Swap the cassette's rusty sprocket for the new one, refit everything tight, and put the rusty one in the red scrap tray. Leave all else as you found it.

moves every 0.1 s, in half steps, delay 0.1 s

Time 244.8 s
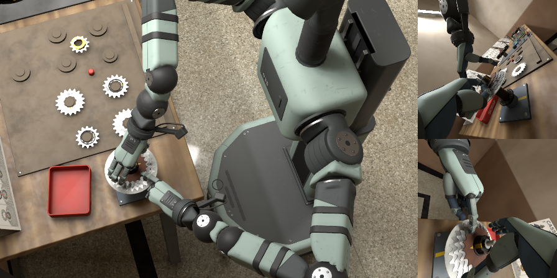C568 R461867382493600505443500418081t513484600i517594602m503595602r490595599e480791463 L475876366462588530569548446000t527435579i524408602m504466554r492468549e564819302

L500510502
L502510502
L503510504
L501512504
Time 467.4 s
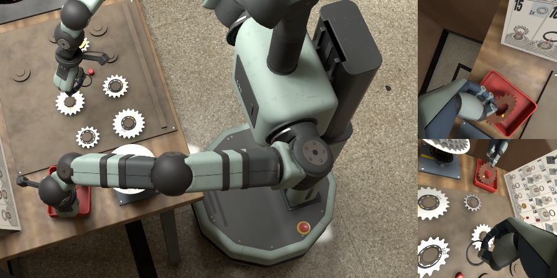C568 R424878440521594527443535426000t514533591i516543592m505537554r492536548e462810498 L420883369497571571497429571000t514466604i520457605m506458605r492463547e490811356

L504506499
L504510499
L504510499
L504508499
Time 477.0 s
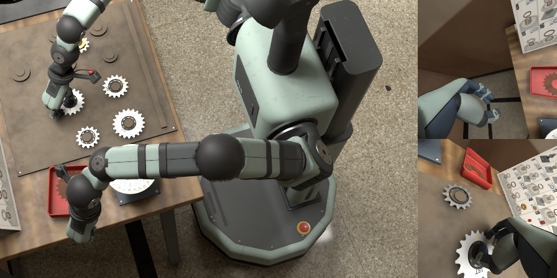C568 R411896432509599512440515422006t515527591i515556591m505536559r492534553e459821498 L441851341521592533549461578020t513477604i520445605m505444605r492466555e512777352

Ri500501501
Ri500500501m500500502r500500501
Ri500499501
Ri500498501
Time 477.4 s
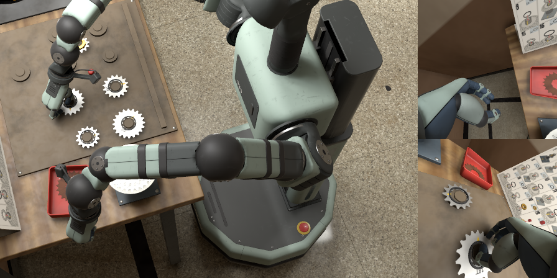C568 R411896432509599512440515422006t514527591i515556591m505537562r492534555e459821498 L441851341521592533549461578020t513477604i520445605m505444605r492466555e512777352

Ri500497501
hold
R504496501i500498501
R504492501i500498501e497506496
R502488500t500494500i499504500
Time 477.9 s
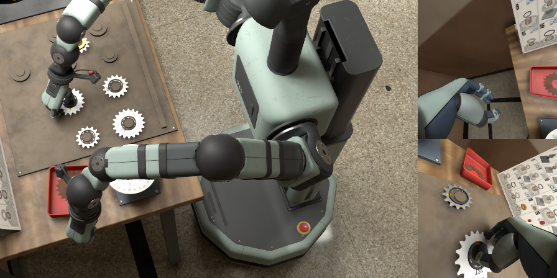C568 R411896432509599512440515422005t514527591i515553592m505536562r492534555e459821498 L441851341521592533549461578020t513477604i520445605m505444605r492466555e512777352

R502486500496500503500t499491500i499508499
R502486500493500507500t499488500i499511499
R502484500487500510500t499488501i499511499
R502484500485500510500t498490500i499510499
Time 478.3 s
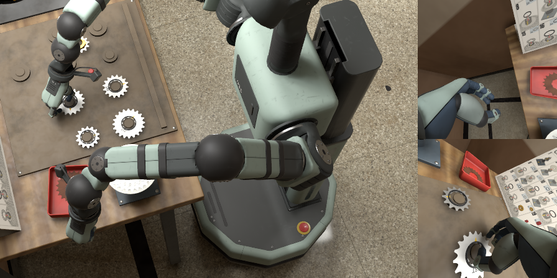C568 R411894432507599509439512421016t514519591i514560592m505536562r492534555e460821501 L440851341521592533549461578020t513477604i520445605m505444605r492466555e512777352

R502486500487500510500
R502490500491500508500t499497500
Rt501499500i500501500
hold
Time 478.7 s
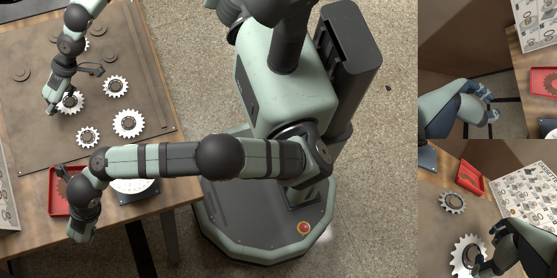C568 R411891432500600500439500421031t512510591i513569591m505536562r492534555e463823507 L441851341521592533549461578020t513477604i520445605m505444605r492466555e512777352

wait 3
R504498499
hold
hold
R507498505500486500500
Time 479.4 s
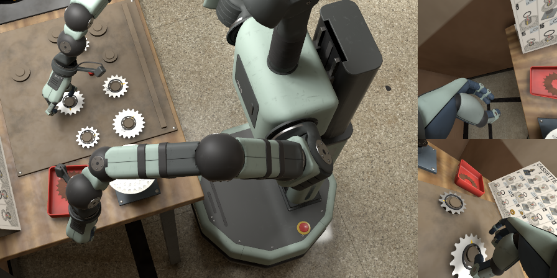C568 R411891432500600500439500421031t513510591i513569591m505536562r492534555e463823507 L441851341521592533549461578020t513477604i520445605m505444605r492466555e512777352

R512500510500472500500
R515502516500464500500
R515502518500458500500
R512502514500464500500
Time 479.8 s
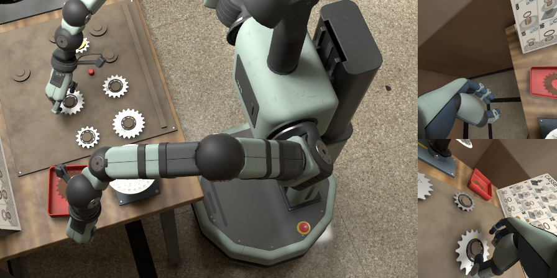C568 R414892435500600500462500408031t513510591i513569591m505536562r492534555e464823509 L441851341521592533549461578020t513477604i520445605m505444605r492466555e512777352

R510502511500472500500
R507502505500484500500
hold
hold
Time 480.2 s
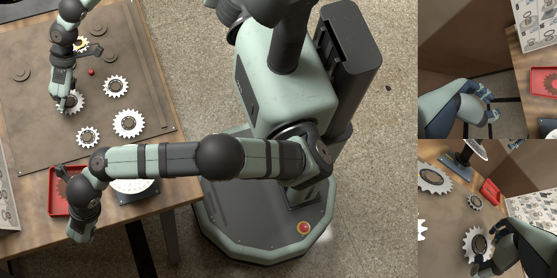C568 R415892437500600500474500403031t513510591i513569591m505536562r492534555e464822508 L440851341521592533549461578020t513477604i520445605m505444605r492466555e512777352

R504508497
R503518495
R501518496
R502510498
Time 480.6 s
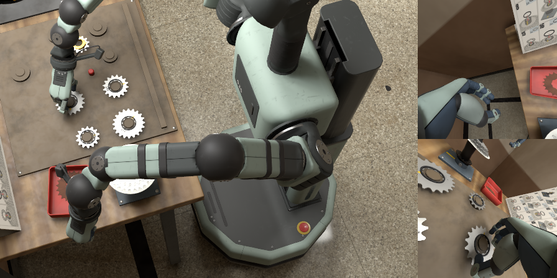C568 R415895436500600500474500403031t513510591i513569591m505536562r492534555e464823508 L441851341521592533549461578020t513477604i520445605m505444605r492466555e512777352

hold
hold
hold
R502500500
hold
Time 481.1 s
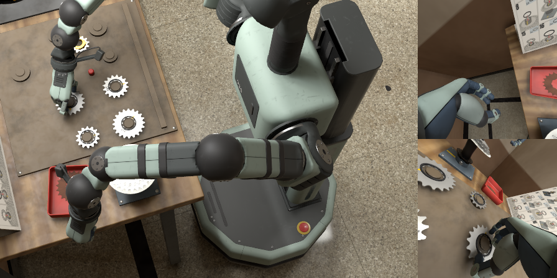C568 R415896436500600500474500403031t513510591i513569591m505536562r492534555e463824508 L441851341521592533549461578020t513477604i520445605m505444605r492466555e512777352

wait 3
R502500498
hold
hold
R504498499
hold
R502496500
hold
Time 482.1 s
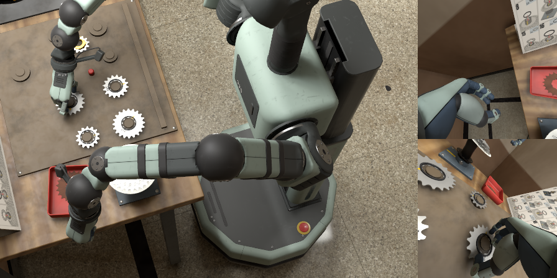C568 R415896436500600500474500403031t513510591i513569591m505536562r492534555e463824508 L441851341521592533549461578020t513477604i520445605m505444605r492466555e512777352

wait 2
R502498498
R501498496
R503500493
R501500494
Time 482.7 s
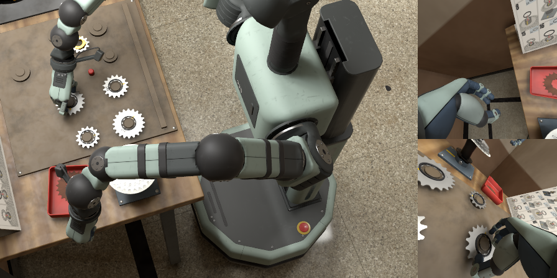C568 R414896436500600500474500403031t513510591i513569591m505536562r492534555e463824507 L441851341521592533549461578020t513477604i520445605m505444605r492466555e512777352

R501498496
hold
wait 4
R502496498
hold
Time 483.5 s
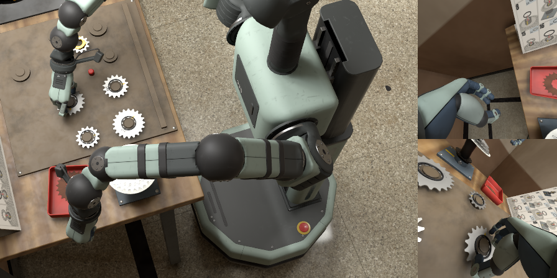C568 R414896435500600500474500403031t513510591i513569591m505536562r492534555e463824507 L441851341521592533549461578020t513477604i520445605m505444605r492466555e512777352

hold
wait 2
R504500497
hold
hold
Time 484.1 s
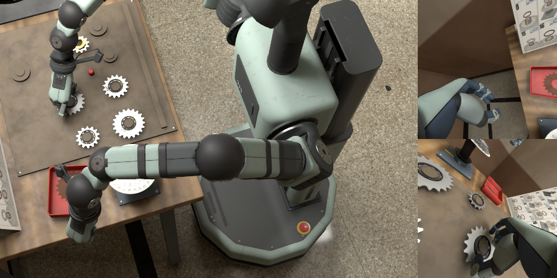C568 R414896435500600500474500403031t513510591i513569591m505536562r492534555e463824507 L441851341521592533549461578020t513477604i520445605m505444605r492466555e512777352

R502498500
hold
hold
hold
hold
hold
R502498498
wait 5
R504498497
hold
hold
hold
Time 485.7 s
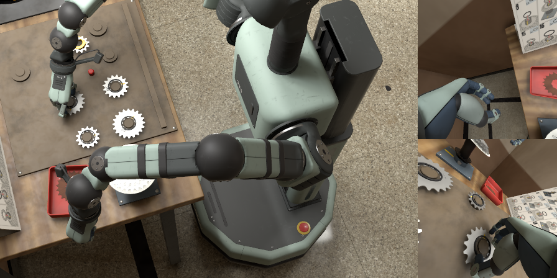C568 R414896434500600500474500403031t513510591i513569591m505536562r492534555e462824506 L441851341521592533549461578020t513477604i520445605m505444605r492466555e512777352

R502498500
hold
Lt504498501i501495501m500499500
Lt525486497i502478500m500486503r500501507
Lt540471486i502457493m500468503r498493529
